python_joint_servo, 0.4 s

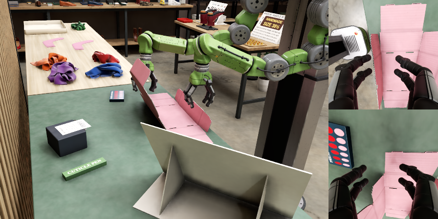R joints 28 18 40 41 155 118 -58, 580 -390 57, 15 21 -97, -98 14 -12, 75, tips 18 -46 147, 18 45 147, -18 45 147, -18 -45 147. L joints -27 0 59 53 122 146 -43, 488 -14 116, -1 -1 -100, 98 -20 -1, 55, tips 18 35 146, 18 -36 147, -18 -35 147, -18 35 146. Torso joints 728. Base. Camera 1179 935 637, -43 -79 -43, -88 47 4
right.servo_j([0.488, 0.311, 0.691, 0.712, 2.711, 2.055, -1.017])
right.gripper.move(0.075)
right.move_thumb(0.018, -0.046, 0.147)
right.move_index(0.018, 0.045, 0.147)
right.move_middle(-0.018, 0.045, 0.147)
right.move_ring(-0.018, -0.045, 0.147)
left.servo_j([-0.471, -0.006, 1.030, 0.924, 2.131, 2.549, -0.745])
left.gripper.move(0.055)
left.move_thumb(0.018, 0.035, 0.146)
left.move_index(0.018, -0.036, 0.147)
left.move_middle(-0.018, -0.035, 0.147)
left.move_ring(-0.018, 0.035, 0.146)
torso.move(0.728)
base.move(0.000, 0.000, 0.000)

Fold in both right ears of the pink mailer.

right.servo_j([0.486, 0.311, 0.677, 0.713, 2.721, 2.035, -1.008])
left.servo_j([-0.562, 0.403, 0.664, 0.785, 2.287, 2.339, -0.453])
left.move_thumb(0.018, 0.036, 0.146)
left.move_ring(-0.018, 0.036, 0.146)
